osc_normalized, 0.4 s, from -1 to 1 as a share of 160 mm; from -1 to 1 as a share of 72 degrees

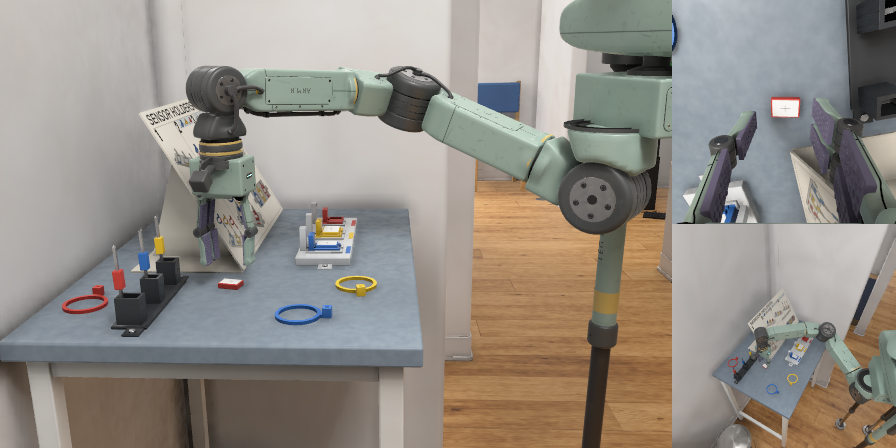R 790 -123 58, -1 0 -100, 86 -51 -1, 52. Base. Camera 869 892 369, -23 -94 -26, -97 24 -2

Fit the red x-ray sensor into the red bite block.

[0.010, -0.005, -0.125, 0.000, 0.000, 0.000, 0.13, 0.000, 0.000, 0.000]
